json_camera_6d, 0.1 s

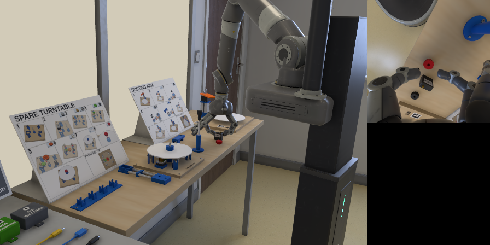R 173 57 1720, -3 96 27, -100 -2 -4, 37, tips 0 -31 158, 30 125 157, 0 29 160, -30 125 157. Base. Camera 1356, 3 -96 -27
{"arm": {"position": [0.173, 0.057, 1.720], "rotation": [0.034, 0.267, -0.963, -0.999, -0.017, -0.040], "gripper": 0.037, "thumb": [0.000, -0.031, 0.158], "index": [0.030, 0.125, 0.157], "middle": [0.000, 0.029, 0.160], "ring": [-0.030, 0.125, 0.157]}, "base": [0.000, 0.000, 0.000]}

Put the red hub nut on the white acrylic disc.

{"arm": {"position": [0.172, 0.068, 1.722], "rotation": [0.034, 0.266, -0.963, -0.999, -0.016, -0.040], "gripper": 0.036, "thumb": [0.000, -0.031, 0.158], "index": [0.030, 0.125, 0.157], "middle": [0.000, 0.028, 0.160], "ring": [-0.030, 0.125, 0.156]}, "base": [0.000, 0.000, 0.000]}
